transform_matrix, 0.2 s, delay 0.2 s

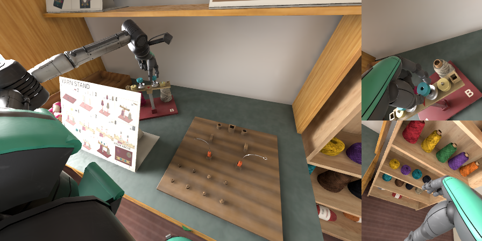R 352 -371 435, 0 1 -100, 100 0 0, 96, tips 15 -12 123, 21 106 124, 4 106 125, -13 107 122, -28 104 102. L 517 538 220, 2 0 -100, -74 -68 -1, 3, tips 0 -35 124, 29 -60 126, 7 -45 70, -10 -42 61, -22 -41 56. Base. Head 37 38. Camera 110 52 510, 56 48 -68, 60 -79 -6
right matrix: 0.002 1.000 -0.001 0.352 1.000 -0.002 0.005 -0.371 0.005 -0.001 -1.000 0.435; gripper: 0.096; thumb: 0.015 -0.012 0.123; index: 0.021 0.106 0.124; middle: 0.004 0.106 0.125; ring: -0.013 0.107 0.122; little: -0.028 0.104 0.102
left matrix: 0.675 -0.738 0.018 0.517 -0.738 -0.675 -0.004 0.538 0.015 -0.011 -1.000 0.220; gripper: 0.003; thumb: 0.000 -0.035 0.124; index: 0.029 -0.060 0.126; middle: 0.007 -0.045 0.070; ring: -0.010 -0.042 0.061; little: -0.022 -0.041 0.056
base: 0.000 0.000 0.000
head: 0.653 0.668

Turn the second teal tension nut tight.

left matrix: 0.674 -0.738 0.018 0.517 -0.738 -0.675 -0.004 0.538 0.015 -0.011 -1.000 0.218; gripper: 0.015; thumb: 0.008 -0.025 0.124; index: 0.023 -0.069 0.126; little: -0.021 -0.041 0.055
